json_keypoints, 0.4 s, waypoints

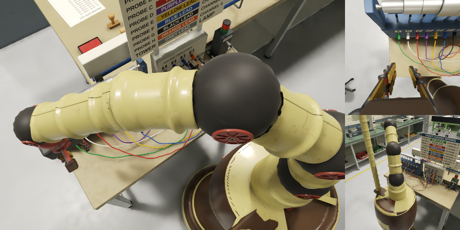R 471 466 239, 7 0 -100, 2 -100 0, 40. Camera 146 345 986, 32 -25 -92, -58 -81 2
{"arm": {"points": [462.8, 465.6, 358.5, 470.1, 496.2, 238.8, 471.5, 435.9, 238.7]}}

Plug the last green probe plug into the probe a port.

{"done": true}
